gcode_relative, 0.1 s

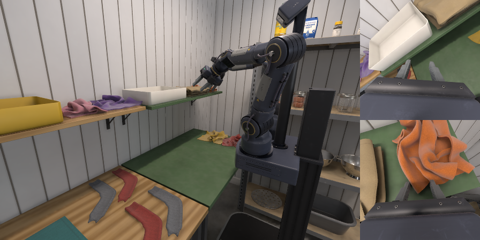R 564 -350 441, 56 -12 -82, -21 -98 0, 52. L 401 160 508, 76 0 -65, -42 -76 -49, 49. Base. Camera -89 1035 585, 56 -79 -27, -82 -58 1

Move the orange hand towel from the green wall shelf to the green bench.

T1 G91 G1 X0.0 Y0.3 Z-1.2
